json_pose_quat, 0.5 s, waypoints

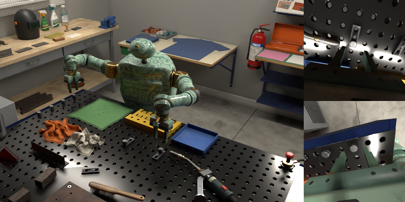R 258 -485 61, 0 -1 -100, -96 26 0, 50. L 673 280 97, 0 -1 -100, -27 -96 1, 50. Base. Camera 1964 664 1026, -84 -28 -47, -32 95 1
{"right": {"position": [0.258, -0.485, 0.061], "rotation": [0.004, 0.607, -0.795, 0.001], "gripper": 0.050}, "left": {"position": [0.673, 0.280, 0.097], "rotation": [0.005, 0.991, -0.135, 0.003], "gripper": 0.050}, "base": [0.000, 0.000, 0.000]}

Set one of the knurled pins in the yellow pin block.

{"right": {"position": [0.259, -0.485, 0.017], "rotation": [0.001, 0.607, -0.795, 0.004], "gripper": 0.040}}
